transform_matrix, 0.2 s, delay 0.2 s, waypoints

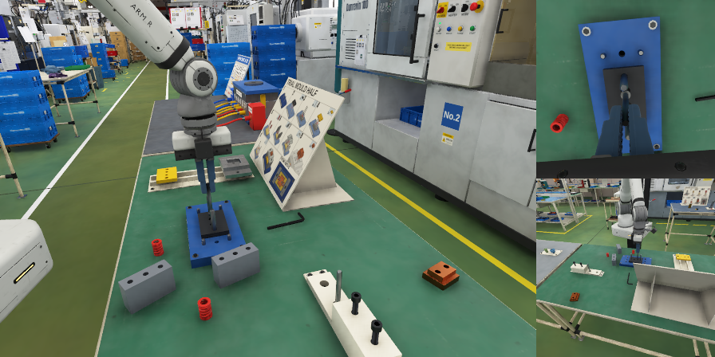R 443 321 110, 1 0 -100, 96 28 1, 6. Base. Camera 598 -315 405, -4 91 -40, 100 2 -4
matrix: -0.283 0.959 0.005 0.443 0.959 0.283 0.001 0.321 -0.001 0.005 -1.000 0.110; gripper: 0.006
base: 0.000 0.000 0.000

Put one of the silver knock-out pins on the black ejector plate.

matrix: -0.282 0.959 0.006 0.442 0.959 0.282 0.001 0.320 -0.001 0.006 -1.000 0.100; gripper: 0.000
base: -0.001 0.000 0.000
